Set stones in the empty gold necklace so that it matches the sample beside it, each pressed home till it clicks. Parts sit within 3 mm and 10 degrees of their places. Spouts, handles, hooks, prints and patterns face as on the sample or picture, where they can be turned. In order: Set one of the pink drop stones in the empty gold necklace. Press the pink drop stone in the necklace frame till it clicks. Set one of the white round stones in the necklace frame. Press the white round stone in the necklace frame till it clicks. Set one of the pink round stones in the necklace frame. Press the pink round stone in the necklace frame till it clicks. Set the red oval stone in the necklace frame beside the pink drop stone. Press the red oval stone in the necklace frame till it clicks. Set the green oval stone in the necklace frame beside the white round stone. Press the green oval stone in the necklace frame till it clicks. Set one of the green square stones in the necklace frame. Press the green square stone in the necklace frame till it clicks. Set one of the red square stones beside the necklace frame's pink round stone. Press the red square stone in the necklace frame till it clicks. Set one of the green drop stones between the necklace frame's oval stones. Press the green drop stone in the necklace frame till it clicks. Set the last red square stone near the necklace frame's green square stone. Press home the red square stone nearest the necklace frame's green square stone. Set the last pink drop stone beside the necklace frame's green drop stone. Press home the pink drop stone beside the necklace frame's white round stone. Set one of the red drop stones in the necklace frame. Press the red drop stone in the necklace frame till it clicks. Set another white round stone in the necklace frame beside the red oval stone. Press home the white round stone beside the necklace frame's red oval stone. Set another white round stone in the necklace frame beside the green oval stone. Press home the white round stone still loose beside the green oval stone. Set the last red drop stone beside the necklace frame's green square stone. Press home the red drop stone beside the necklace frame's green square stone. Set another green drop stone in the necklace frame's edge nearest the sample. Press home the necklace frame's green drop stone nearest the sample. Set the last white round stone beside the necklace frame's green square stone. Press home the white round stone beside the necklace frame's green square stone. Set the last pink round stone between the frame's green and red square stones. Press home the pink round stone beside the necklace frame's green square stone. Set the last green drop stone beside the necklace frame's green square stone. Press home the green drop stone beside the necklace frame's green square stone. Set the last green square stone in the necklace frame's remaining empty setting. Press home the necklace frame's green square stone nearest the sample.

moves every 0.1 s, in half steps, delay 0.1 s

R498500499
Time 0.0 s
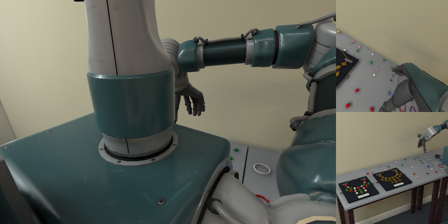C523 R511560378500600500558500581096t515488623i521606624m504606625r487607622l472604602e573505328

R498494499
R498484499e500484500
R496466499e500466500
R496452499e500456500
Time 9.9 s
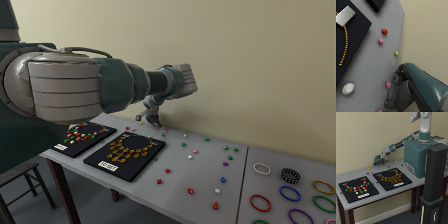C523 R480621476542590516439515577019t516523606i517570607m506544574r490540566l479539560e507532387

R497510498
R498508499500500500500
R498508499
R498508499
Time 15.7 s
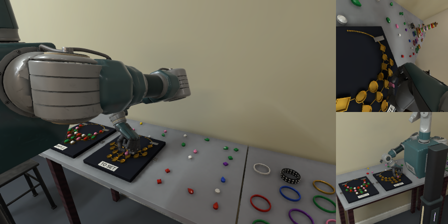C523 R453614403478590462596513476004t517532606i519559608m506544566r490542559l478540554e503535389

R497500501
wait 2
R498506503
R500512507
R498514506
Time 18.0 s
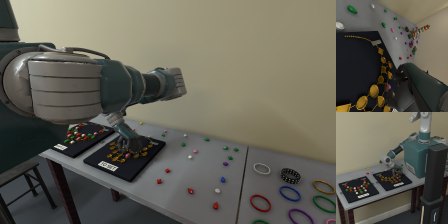C523 R455614403491593466597501477015t517526606i518568608m506544573r490541562l478540556e500535391

R514506493504500483500r500500502l501500502
R505510496r500500502
R498514499501500498500
R498518499r500499501l500499501
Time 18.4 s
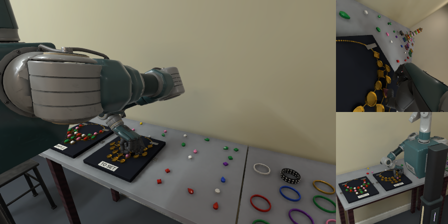C523 R458615402500595468597492477015t517526606i518568608m506543574r490541564l479540559e498535392

R499520497r500499501
R501522496t501498502
Rt502497503
Rt503497505r500500501l501500500
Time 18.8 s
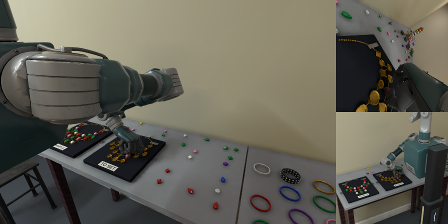C523 R457617403500595469597493477013t515528602i518568608m506543574r490540565l478539559e497536392

Rt504496506
Rt505495507
R502512494t505493506i499501500
R502494494t505492507
R506476492t506492507
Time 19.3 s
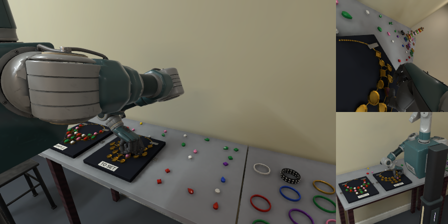C523 R458617403499595470597493477013t515527604i517568608m506543574r490540566l479539559e498536392

R521476483501494498500t505493505e521472495
R542482473504488498500t501498501e541470482
R572492457507482500500t497503497e566470463
R594496448510478500500t496504496e582468447
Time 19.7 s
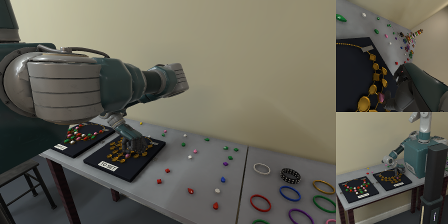C523 R462613400501596470598493480022t521520610i517569608m506543574r490540566l479539559e502531390

R604500443512476501500e588464434
R606498444512474501500t499502499e588460424
R604498443511474502500e587460411
R604498443511474502500e590470389
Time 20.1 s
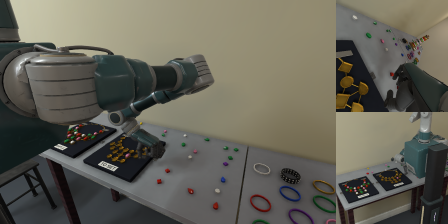C523 R483613389504598478600495496018t517523606i517569608m506543574r490540566l479539559e520524377

R603500442511476502500e591494359
R604500443511476502500e586514324
R604500443511476502500e573514296
R606500444512474503500e547508278
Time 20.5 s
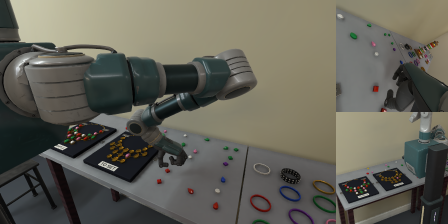C523 R504613378504599486599498514017t517524607i517569608m506543574r490540566l479539559e538522350

R604510443512474503500e516512274
R604520443512476503500e489508285
R596526447511478502500e471502318
R586524455508480503500
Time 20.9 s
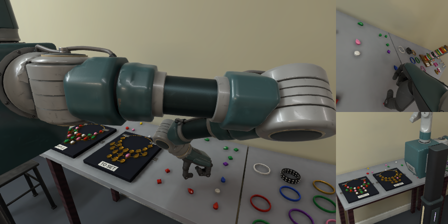C523 R525615367502600494595500531017t517524607i517569608m506543574r490540566l479539559e543524306

R564520466506484502500
R542516480504490501500
R520508489
R505502496502500501500
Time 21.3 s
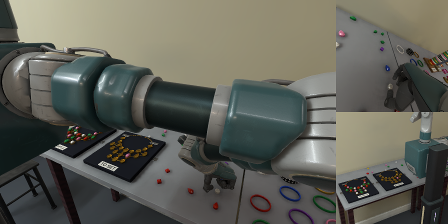C523 R539619360500600498591500542017t517524607i517569608m506543574r490540566l479539559e538522287

R498500499
hold
Rt500502500i500497500
R494510501500498500500t501505500i501495500
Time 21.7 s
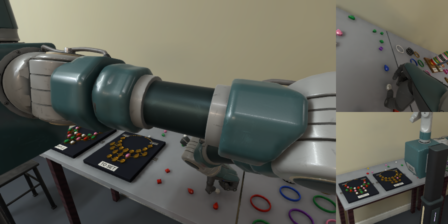C523 R540620359500600499591501542017t517524607i517569608m506543574r490540566l479539559e537522286

R493518500
R493518500i501495500
Rt500502500i500495500
R498502499501500498500t500502500i500495500
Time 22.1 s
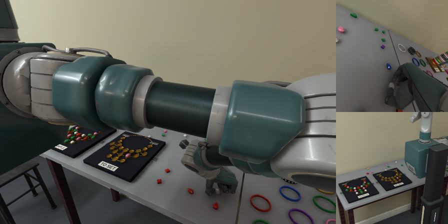C523 R539623359500600499591501542009t518529607i518563608m506543574r490540566l479539559e538523288

Rt500503500i501495500
Rt500503500i501495500
Rt500504500i501495500
Rt500501499i500498499
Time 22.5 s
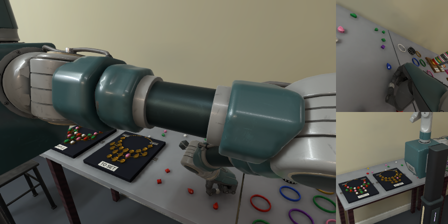C523 R539623359500600499590500543005t518531607i519559609m506543574r490540566l479539559e538523288

Rt500503497i500496497m500500498r500500498l500500498
R497498501t501506496i501494496m500500497r500500497
R497484501m500500497l501500497
R494470501t500504497i501495497m500500497r500500497
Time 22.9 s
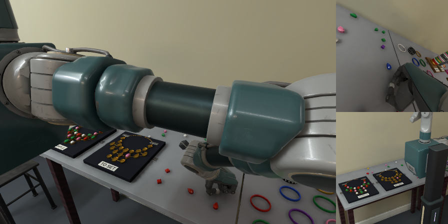C523 R539623359500600499591500543004t518532607i518559608m506543572r490540564l479539558e538523288

R473462508t500502498i501497498m500500497r500500497l501501497
R448462520t500501498i500497498m500500497r500500497
R419468534m500500497l500500498
R399476542m500501498r500501498l499501499
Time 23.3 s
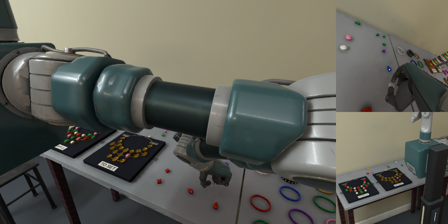C523 R533615362500600500591500542005t518532606i518559608m506543568r490540561l479540555e538522287

R388484547
R388488547t500502499i501496498l500501499e522534621
R386492546m500500499r500501499e513540634
R388494547t500503498i501495497m500500498r500501498l500500499e499544644
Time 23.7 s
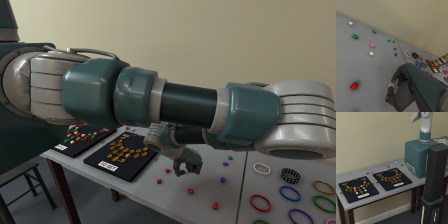C523 R511612371501600500590500543005t518532607i518559608m506544566r490541559l478541553e542528306

R388498544i501495498l500501498e483550646
R388498544500498500500t500504497i501494497m500501498r499501498e468554640
R386500546499488502500t500503498i501495498e455552627
R386500546499476502500i501494497e450544613
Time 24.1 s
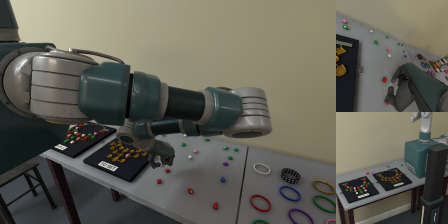C523 R489612381501600500590499544005t518532607i518559608m506545564r490543557l478542551e539538337

R389500546500460500500t500504498m500500499e449528601
R389498546500448500500t499502498i500496498e447516592
R389498546500444500500t499501498i500497498m500499501l501499501e447506585
R389500546500444500500m500499502r500499501e443502580
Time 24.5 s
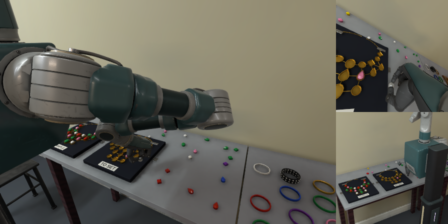C523 R467612391501600499573500568005t518532607i518559608m506545563r490543556l478542551e528545359

R389500546502442501500m500499503r500499502l501499502e442494574
R389500546502444501500t500501499e444490568
R399504542500448500500t500502499i501496498e446492558
R412508537500456500500i501495498m500501499r500501499l500500499e454492546
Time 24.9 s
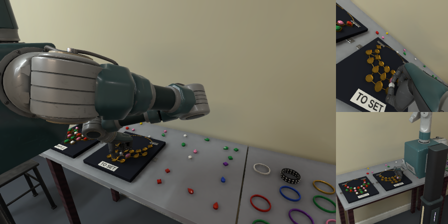C523 R445612400501600500542500591005t517532606i518559608m506544566r490542558l479541553e516545375

R436512527500468500500t500503498m500501498l500501499e467496531
R457512517502478501500t500504497i501494497r500501498l500501498e479498517
R478508507m500500498
R492504502499496502500t500502498i501495498
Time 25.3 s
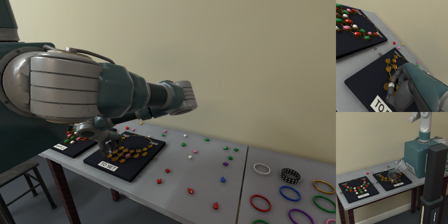C523 R433614405501600500522500598005t518532607i518559608m506545564r490543557l478542552e507544383

Rt500500499i500497499m500500501
R498500499500500500500r500500501l501499501
Rm500499503r500499502l501499502
Rt500501499
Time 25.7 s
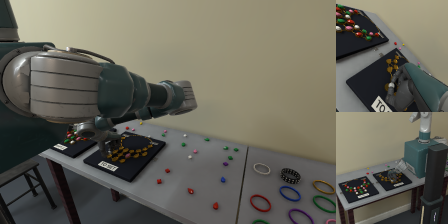C523 R433615405501600499521500598005t518531606i518559608m506545565r490543557l478541552e507544383

hold
R497506498
R496512495502500501500
R496514495
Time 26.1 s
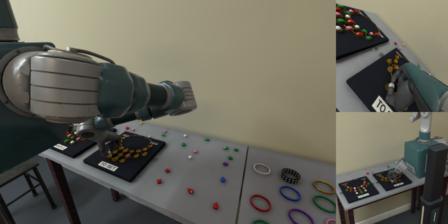C523 R433615405501600500521500598005t518531606i518559608m506544566r490542559l479541553e507545383

R497512498
hold
hold
Rt500502499i501496498m500500501r500500501l500500501
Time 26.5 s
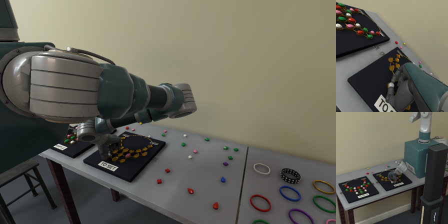C523 R432617405500600500521500598005t518532606i518559608m506544566r490542559l479541553e507547382

R498500499
Ri501497499
Rt500500499i500499500m500500499r500500499
R497502501t500499500i500501500m500500499l500500499
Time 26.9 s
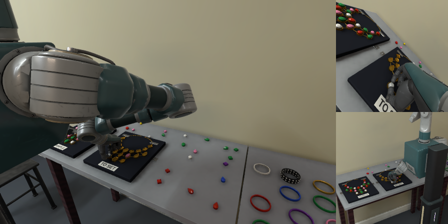C523 R432617405500600500521500598004t518532607i519559608m506544567r490542560l478541554e507547382

Rt500498500i499501500
Rt500497500i499503500
R498500499t500495500i499507500m500500502r500500502l501500501
R498498499t499495500i499508500m500500505l501499504
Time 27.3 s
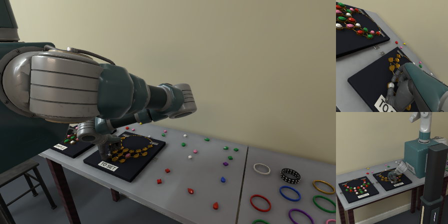C523 R432618405500600500521500598008t518529606i518561608m506544566r490542559l478541553e507547382

R498492499t499497500m500500506
R498486499503500499500t500499500m500500505r500500502l500499504
R498484506506500499500m500500503r500500502
R500484514507500497500m500500502
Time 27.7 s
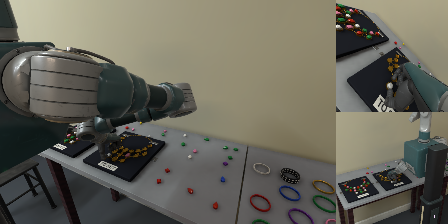C523 R433616405500600501521499598015t517525606i517568608m506543573r490542562l478539558e507546382

R501492523507500497500r500500502l501500501e500488507
R503500524507500497500r500500502e498490506
R502506516506500499500l500500501
R498508506r500499502
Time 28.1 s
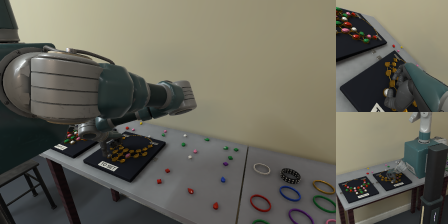C523 R433615410502600506521494598016t517525606i517568608m506543574r490541564l479539559e507545383

R498514499
R498518499
R498518499
R498520499
